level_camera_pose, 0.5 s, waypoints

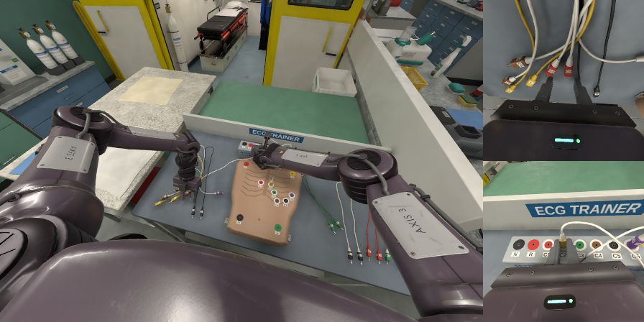R 113 626 561, 13 56 82, 99 0 -16, 12. L -246 700 305, -12 90 -42, 96 0 -27, 41. Base. Camera 719, 0 80 60, 100 0 0
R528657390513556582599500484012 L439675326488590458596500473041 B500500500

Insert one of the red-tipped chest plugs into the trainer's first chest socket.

R528659390513558581599500485000 L441675332489590458597500474020
